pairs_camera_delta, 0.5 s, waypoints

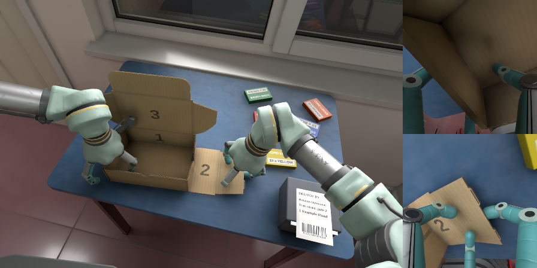R 86 108 680, -26 54 80, 36 83 -44, 46, tips 0 -31 133, 27 15 132, -27 16 133. L -243 88 669, -9 56 82, 99 17 -2, 88, tips 0 51 147, 45 -26 147, -45 -26 146. Base. Camera 620, 2 -58 -81

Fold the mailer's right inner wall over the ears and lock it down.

R: position x=-53 y=-16 z=-23 rotation rx=+0.1 ry=+0.1 rz=-0.7 grip=-1 thumb thumb_x=+0 thumb_y=+0 thumb_z=+0 index index_x=+0 index_y=+0 index_z=+0 middle middle_x=-1 middle_y=-1 middle_z=+0 | L: position x=-4 y=+13 z=+14 rotation rx=+0.0 ry=-3.1 rz=+2.2 grip=+6 thumb thumb_x=+0 thumb_y=+9 thumb_z=+1 index index_x=+0 index_y=+0 index_z=+0 middle middle_x=+0 middle_y=+0 middle_z=+0 | base forward=+0 left=+0 turn_left=+0.0
